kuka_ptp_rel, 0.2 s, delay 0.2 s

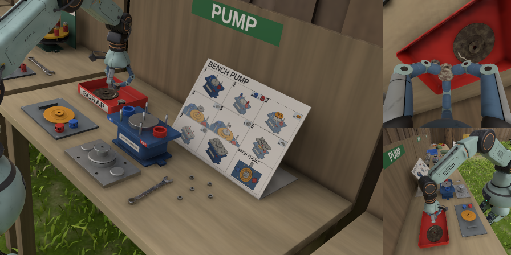R joints -22 48 67 -3 58 -6, 573 242 69, 0 0 -100, 86 51 0, 24, tips 0 -21 132, 16 9 131, -19 9 132. Torso joints 287. Base. Camera -324 -1022 758, 64 60 -48, 73 -68 12

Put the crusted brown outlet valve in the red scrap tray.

PTP_REL {A1 0.02, A2 0.56, A3 0.07, A4 -0.02, A5 -0.63, A6 0.02}
GRIP(9.5)
